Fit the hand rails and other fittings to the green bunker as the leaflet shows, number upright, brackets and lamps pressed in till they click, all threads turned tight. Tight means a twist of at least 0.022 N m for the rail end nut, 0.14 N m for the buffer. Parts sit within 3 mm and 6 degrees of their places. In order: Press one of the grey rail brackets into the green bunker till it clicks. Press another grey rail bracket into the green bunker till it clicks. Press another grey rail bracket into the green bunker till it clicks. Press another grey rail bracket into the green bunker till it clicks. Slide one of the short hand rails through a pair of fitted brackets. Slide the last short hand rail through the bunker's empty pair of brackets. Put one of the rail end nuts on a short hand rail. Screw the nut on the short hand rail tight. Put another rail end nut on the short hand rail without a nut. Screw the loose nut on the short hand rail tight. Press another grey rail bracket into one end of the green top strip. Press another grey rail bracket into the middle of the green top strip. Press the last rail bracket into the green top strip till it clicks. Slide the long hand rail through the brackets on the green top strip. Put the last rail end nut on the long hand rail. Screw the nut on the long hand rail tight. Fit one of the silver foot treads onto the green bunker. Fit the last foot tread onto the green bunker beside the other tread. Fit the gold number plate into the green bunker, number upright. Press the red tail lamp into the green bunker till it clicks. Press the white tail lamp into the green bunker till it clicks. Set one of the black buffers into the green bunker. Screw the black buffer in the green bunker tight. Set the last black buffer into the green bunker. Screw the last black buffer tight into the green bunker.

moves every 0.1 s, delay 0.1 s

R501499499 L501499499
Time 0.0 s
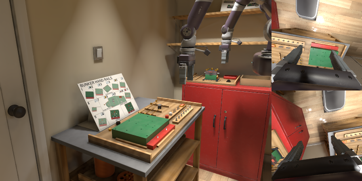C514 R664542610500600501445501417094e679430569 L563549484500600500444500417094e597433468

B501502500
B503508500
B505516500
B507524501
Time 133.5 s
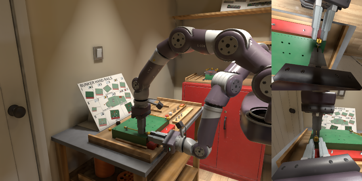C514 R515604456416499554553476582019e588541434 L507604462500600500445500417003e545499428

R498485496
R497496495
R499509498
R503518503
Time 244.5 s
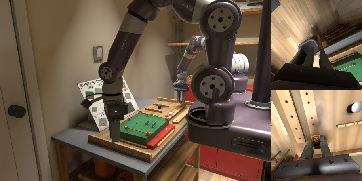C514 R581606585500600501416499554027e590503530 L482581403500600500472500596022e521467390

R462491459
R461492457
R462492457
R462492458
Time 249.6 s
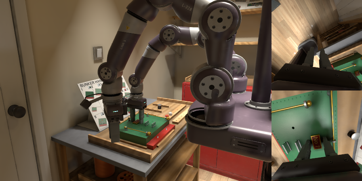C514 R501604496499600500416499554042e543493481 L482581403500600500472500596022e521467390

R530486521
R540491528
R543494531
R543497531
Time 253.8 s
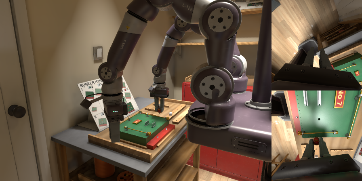C514 R531595511500600502408499538020e561478489 L482581403500600500472500596022e521467390

R466497456499489500500
R467499456499490500500
R466499456499490501500
R467501457499490501500
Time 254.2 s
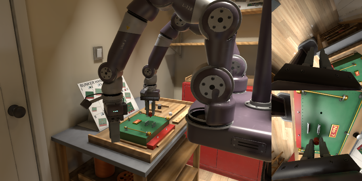C514 R517593492500600501403500523020e554479477 L482581403500600500472500596022e521467390

R475511467499491501500
R484519479499492501500
R493515490
hold
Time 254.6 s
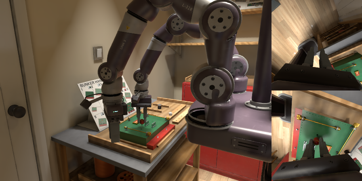C514 R506598477500600501401500510020e546484469 L482581402500600500472500596022e521467390

hold
R501499500
hold
R501502500500499500500
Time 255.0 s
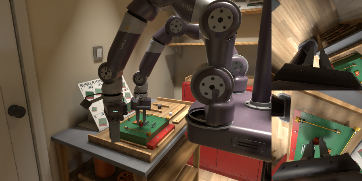C514 R505599476499600500400499509020e545485469 L482581402500600500472500596022e521467390

R501504501500500500500
R501505501500503500500
R501504500500507500500
R502503499500512500500
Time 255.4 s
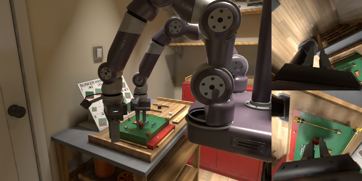C514 R505601476499600500401499511020e545487469 L482581402500600500472500596022e521467390

R502503499500516500500
R502503500500519501500
R501502500500519501500
R502500500500519500500
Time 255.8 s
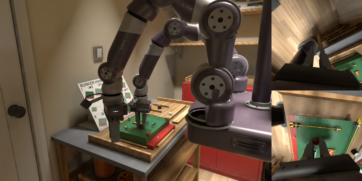C514 R505603476499600500405499533020e544488469 L482581402500600500472500596022e521467390

R502499500500518500500
R501499500500511500500
hold
hold
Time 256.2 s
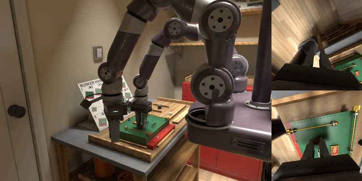C514 R506603476499600500416499554020e544488469 L482581402500600500472500596022e521467390

R501502500
R501505500
R501508500
R501510500
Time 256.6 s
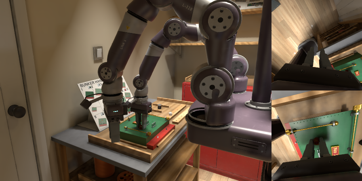C514 R506603476499600500416499554020e544488469 L482581402500600500472500596022e521467390

R501511500
R501509500
R501504500
R501500500
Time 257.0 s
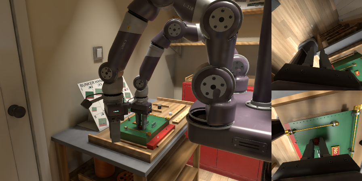C514 R506604476499600500416499554020e543489470 L482581402500600500472500596022e521467390

R501498500
R501496500
hold
hold
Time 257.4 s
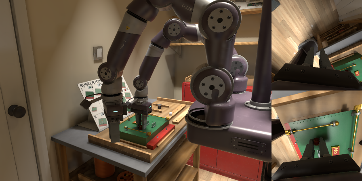C514 R506604476499600500416499554020e544489469 L481581403500600500472500596022e521467390

R501496500500500500516
hold
hold
hold
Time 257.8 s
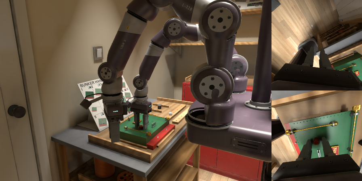C514 R505603476499600500416499554036e544488469 L482581402500600500472500596022e521467390

R501497500
R501491500
R506486506
R515485517
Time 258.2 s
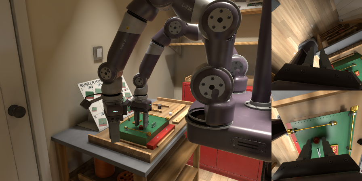C514 R506601476499600500416499554036e545487469 L481581403500600500472500596022e521467390

R523488529
R530495538
R535499543
R536501545
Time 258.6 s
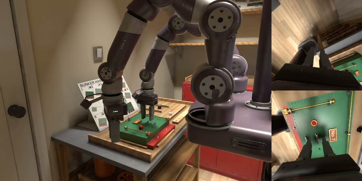C514 R516597490499600500416499554036e551482476 L482581402500600500472500596022e521467390

R536502545
R535502545
R535503545
R536505545
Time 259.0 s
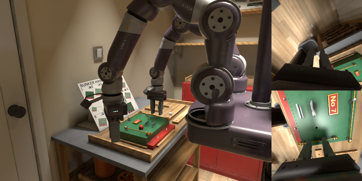C514 R530598510499600500416499554036e558481489 L482581403500600500472500596022e521467390

R536506545
R535507545
R534509544
R534509543
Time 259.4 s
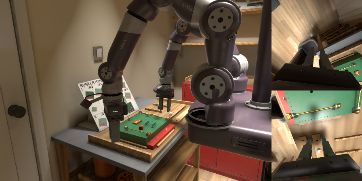C514 R544601530499600500416499554036e566483502 L482581403500600500472500596022e521467390

R529509535
R519509524
R510507513
R504504504
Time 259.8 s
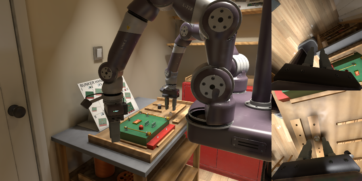C514 R554605543499600500416499554036e573488511 L482581403500600500472500596022e521467390

R501502500
hold
hold
hold
R500504500
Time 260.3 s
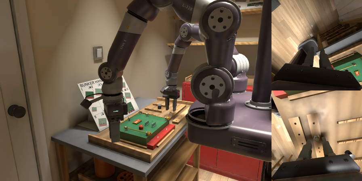C514 R555606544500600501416499554036e573489513 L482581403500600500472500596022e521467390

R500509500
R501513499
R501513499
R501509499
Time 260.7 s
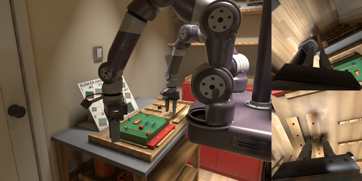C514 R554610544500600501416499554036e572492514 L482581403500600500472500596022e521467390

R500504499
hold
hold
R501499499500500500464
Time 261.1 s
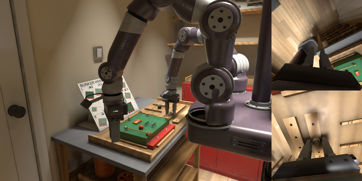C514 R554613544500600501416499554036e572495515 L482581403500600500472500596022e521467390

hold
hold
hold
hold
R501496500
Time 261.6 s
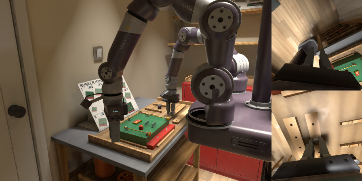C514 R554613544500600501416499554020e572495515 L482581403500600500472500596022e521467390

R500493499
R500487499
R499482498
R494480491500498500500
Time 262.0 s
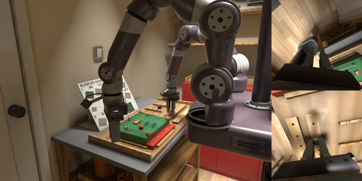C514 R554609544499600501416499554020e572492514 L482581403500600500472500596022e521467390

R488480483500495500500
R479482474500491500500
R473484466500489500500
R470485462500488500500
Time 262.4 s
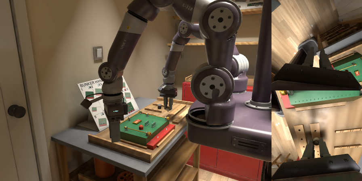C514 R548601535500600501411499546020e570485507 L482581403500600500472500596022e521467390

R470486461499488500500
R470488460499488500500
R469490460499487501500
R468494460499487501500
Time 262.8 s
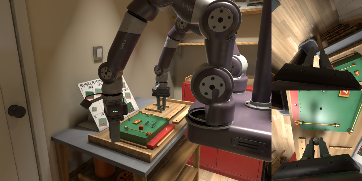C514 R536596520500600502405500532020e564480495 L482581403500600500472500596022e521467390

R469498461499488501500
R474507467499489500500
R480515475499490500500
R490512486499494501500
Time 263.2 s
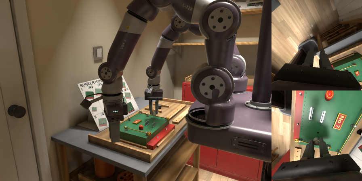C514 R523597503500600501401500512020e556480485 L482581402500600500472500596022e521467390

hold
R501500500
hold
hold
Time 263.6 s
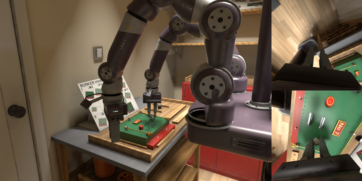C514 R521599500499600500400499509020e554482484 L482581403500600500472500596022e521467390

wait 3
R501499499
hold
R501501500
R501504500
R501505500500503500500
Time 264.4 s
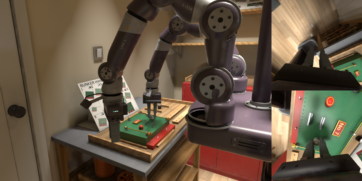C514 R521600500499600500400499509020e554483484 L482581403500600500472500596022e521467390

R501505500500507500500
R501504500500512500500
R501502500500516500500
R501502500500518501500
